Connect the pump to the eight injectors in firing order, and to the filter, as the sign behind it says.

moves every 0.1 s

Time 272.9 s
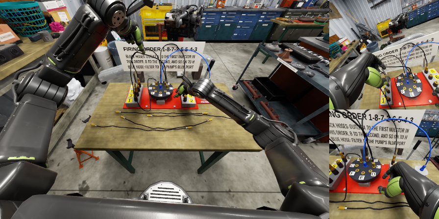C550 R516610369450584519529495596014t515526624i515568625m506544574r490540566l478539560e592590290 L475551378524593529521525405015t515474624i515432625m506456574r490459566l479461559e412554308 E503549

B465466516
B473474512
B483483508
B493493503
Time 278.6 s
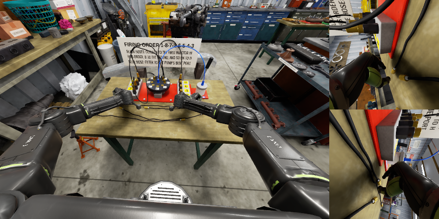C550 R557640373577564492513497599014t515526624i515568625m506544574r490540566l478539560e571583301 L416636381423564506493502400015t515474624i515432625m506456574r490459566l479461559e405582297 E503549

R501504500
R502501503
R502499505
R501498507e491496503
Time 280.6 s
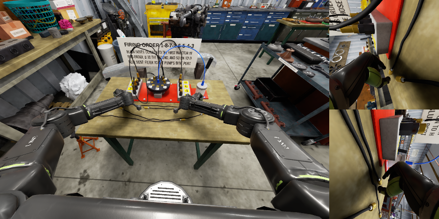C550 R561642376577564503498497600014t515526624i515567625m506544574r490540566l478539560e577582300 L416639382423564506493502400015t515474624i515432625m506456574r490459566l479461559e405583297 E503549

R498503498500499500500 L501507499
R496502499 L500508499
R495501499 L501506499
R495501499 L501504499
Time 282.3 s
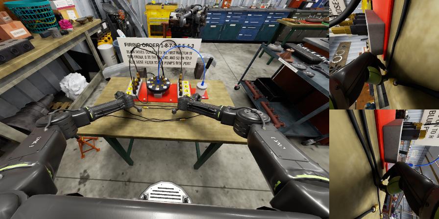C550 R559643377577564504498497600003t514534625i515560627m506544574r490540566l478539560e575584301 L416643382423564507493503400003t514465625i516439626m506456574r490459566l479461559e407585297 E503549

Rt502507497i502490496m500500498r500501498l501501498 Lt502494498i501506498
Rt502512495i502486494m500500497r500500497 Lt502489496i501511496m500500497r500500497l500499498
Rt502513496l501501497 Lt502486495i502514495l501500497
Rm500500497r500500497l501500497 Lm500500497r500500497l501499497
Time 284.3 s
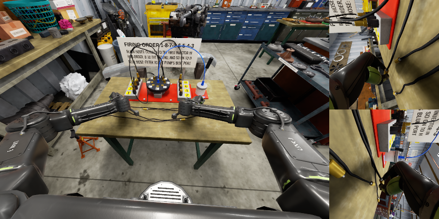C550 R557632360577564504497497600002t515534624i516558626m506545562r490543556l478541551e587579298 L416632366424564508492503400001t514464624i516441625m507455562r490457556l478459551e395580290 E503549

R498481487t502520493i504479492 L503480488t503478492i503521492
R499490495t502518494i503481493 L502490495t504476490i504524489
Rt502515495i502484494 L501497499t503484494i502517494r500499499
Rt503512496i498486494 Lt503486495i502514495
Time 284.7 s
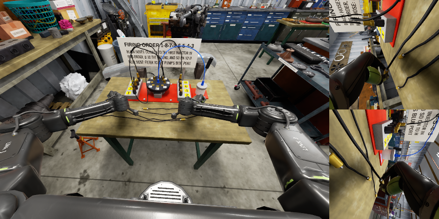C550 R556627357577564504498497600001t514535624i519558626m506545562r490543556l478541551e588578298 L417627364423564507492502400001t514463624i516441625m507455562r490457556l478459551e393578290 E503549

hold
hold
hold
R501492499 L501492499
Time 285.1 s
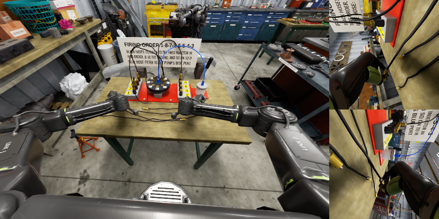C550 R556627357577564503498497600002t515534624i516558626m506545562r490543556l478541551e588578298 L417627364423564507493502400001t514464624i516440626m507455562r490457556l478458551e393578290 E503549

R502485500500500502500 L502486500500500499500
R504483500502501505500 L502485501502498496500e499492502
R506485500503503508500 L502486501503496492500
R506486502503507511500 L503487502504494489500
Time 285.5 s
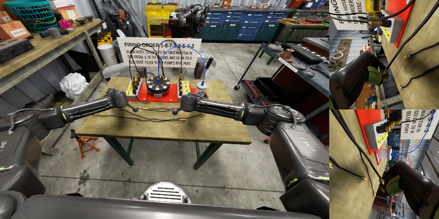C550 R557621357572569503500495600002t515534624i516558626m506545562r490543556l478541551e591575297 L418622364427568506496505400001t514464624i516440626m507455562r490457556l478458551e392576290 E503549

R506487502503509513500 L504488502504493488500
R506488503503511513500e504496499 L503489503504491488500
R506488503502513513500e502496500 L503489503503489488500
R506488504501513514500e501498500 L504489503502488488500
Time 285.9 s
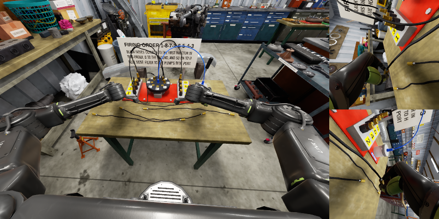C550 R559617358557582496518493598002t515534624i516558626m506545562r490543556l478541551e593574296 L419619366440580501511510401001t514464624i516440626m507455562r490457556l478458551e392575290 E503549

R506490504501513514500e501499500 L505489503502488488500
R506490504501513514500 L505489503502489488500
R507489504501512514500 L505489504502489487500
R507488505502510515500 L507488504503490485500
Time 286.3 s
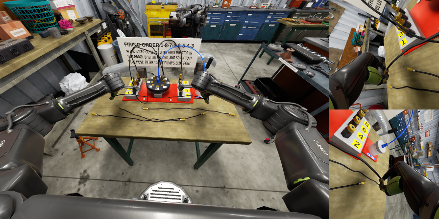C550 R561613360537592487537498593002t515534624i516558626m506545562r490543556l478541551e595573295 L422615367457590495530509405001t514464624i516440626m507455562r490457556l478458551e394575292 E503549

R506488505503507516500 L508488504505492484500
R505488505505506517500 L510488504506493484500
R505489506507506517500 L511488504506493484500
R505489506508506516500 L513489505506493484500
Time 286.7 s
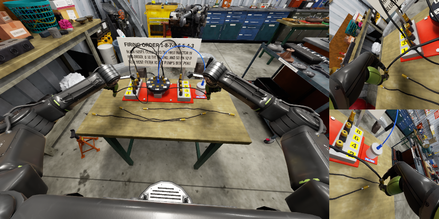C550 R562609363512599491547502588002t515534624i516558626m506545562r490543556l478541551e599574292 L427610370480598498542507410001t514464624i516440626m507455562r490457556l478458551e394575292 E503549

R504490506508507515500 L513490505506492484500
R503491507508509514500 L514491505506491484500e503501502
R501491508508511513500 L515491506506491485500
R500491508507512512500 L516491506506490486500
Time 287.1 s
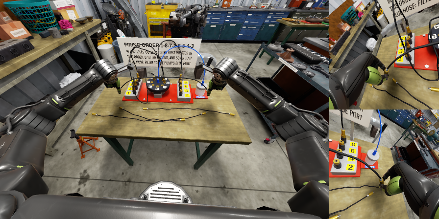C550 R562605368490599503558503582002t515534624i516558626m506545562r490543556l478541551e602576289 L434607373504600506555503417001t514464624i516440626m507455562r490457556l478458551e395576292 E503549

R499493508507513512500 L517493506505489486500
R498493508507514511500 L517493506504488487500
R498493509506515510500t501513496i502487495e495502503 L518493506504488488500
R497494509507515509500 L518494506506488489500
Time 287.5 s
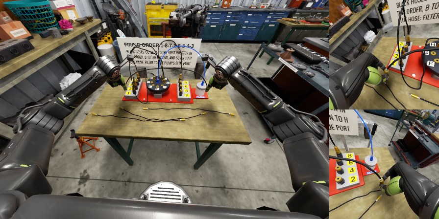C550 R561603372476596516573507568002t515534624i516558626m506545562r490543556l478541551e601578289 L442604377521597515569496428001t514464624i516440626m507455562r490457556l478458551e400579295 E503549

R495494509508515508500 L519495507507488489500
R494496510507515508500 L520495508507488490500
R494496514507515507500 L522496510506488490500
R492496522505513505500 L527498518505490492500
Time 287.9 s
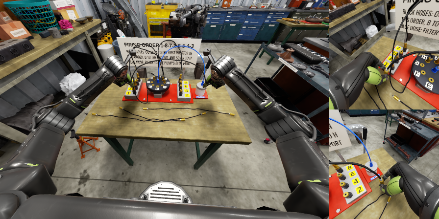C550 R559601378470590532585510551002t514534624i516558625m506545562r490543556l478541551e597580292 L451602381532590529580491441001t514464624i516440626m507455562r490457556l478458551e406582298 E503549

R488497529504509503500 L531499526503493495500
R477501532502504502500t502515495i503485494 L536502531502496498500e542492522
R467506531t502518494i503482493 L538506532t503483494i503517493e545490520
R458509528501500500500t503521493i504480492 L537508531t503480493i504520492e547489517
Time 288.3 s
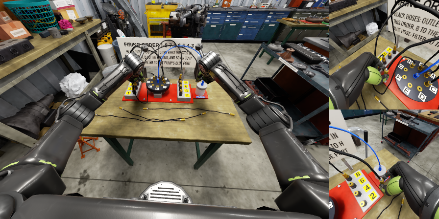C550 R551602390470588537589512544002t514534624i516558625m506545562r490543556l478541551e582578300 L464603393534588534584489446001t514464624i516440626m507455562r490457556l478458551e423580307 E503549

R455511523501500500500t503523491i504477490 L532510530t503478491i504523490
R458515521502500501500t503525490i503474488 L523513531501500501500t504475490i504525489
R465518519503500501500t506526488i500471485 L512515531503501502500t504473488i502528486
R477516512506500500500 L504512522507501501500t508472487i501528485
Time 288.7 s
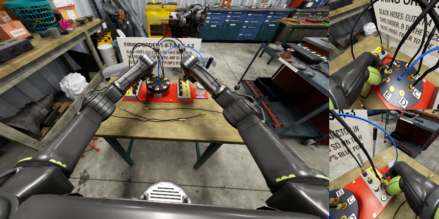C550 R533608401469587538589512544000t511536623i517558626m506545562r490543556l478541551e563576305 L476609407533588535584490446000t511463624i520442626m507455562r490457556l478458551e442575311 E503549

R489511505509500499500 L499508511510500499500i503528486
R496507500509500499500t508524490i505474488e504509496 L497505504510500499500
R498504498508500499500t507516495i503482493r500500499l500501500 L498503501508500499500t507478491i504521491
R499505498506500499500t506511496i502486495 L498503500506500499500t505486496i502513496
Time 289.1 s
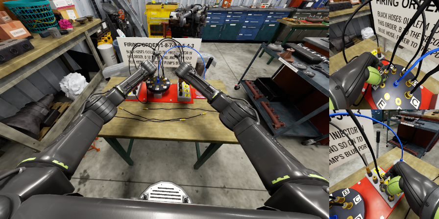C550 R528613404470582549589505545001t514535624i516558626m506545562r490543556l478542551e563579304 L476613413534582546583496445000t512463624i518442625m507455562r490457556l478458551e441579310 E503549

R499506499505500499500 L499504500504500499500
Rt501513496 L500502500503500500500
Ri502487495 Lt505485496i500515495
L500499498500500500500
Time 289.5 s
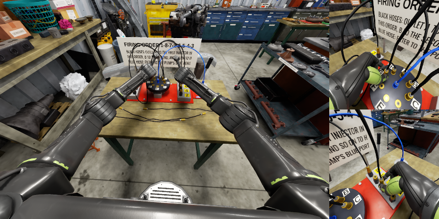C550 R528615404471580553589502545002t516534624i516558626m506545562r490543555l478542551e563581303 L476614413534580550583499445001t513464624i516440626m507455562r490457556l478458551e440581309 E503549

hold
hold
hold
hold
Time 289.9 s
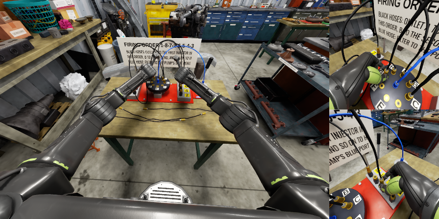C550 R528615404471580553589502545002t516535624i516558626m506545562r490543555l478542551e563581303 L476614413534580549583498445001t513463625i515440626m507455562r490457556l478458551e440580309 E503549

L499498498
hold
hold
Rt500513496
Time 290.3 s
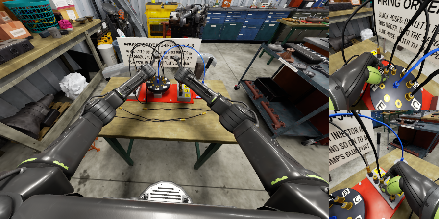C550 R528615404471580553589502545002t516535624i516558626m506545562r490543555l478542551e563581303 L476614413534580549583498445001t513463625i515440626m507455562r490457556l478458551e440581309 E503549

hold
R501500498502500499500 L500500498501500499500
R501502497505500496500 L500500497503500498500
R501505496505500496500 L500502497504500498500
